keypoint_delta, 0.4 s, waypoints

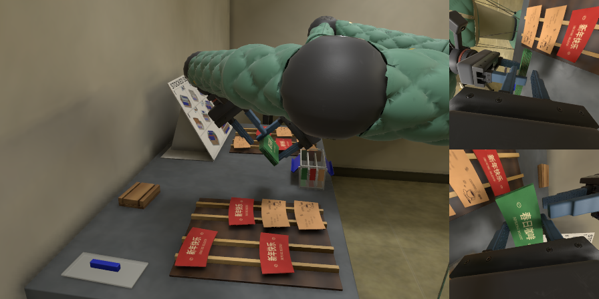R 117 316 866, -75 65 11, -64 -76 10, 63. L 78 276 846, 64 76 -9, -76 65 11, 30. Base. Camera 1221, 0 35 94, 100 0 0

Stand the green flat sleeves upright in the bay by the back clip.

R500500500492490501508510499 L513515499500500500500500500 B500500500
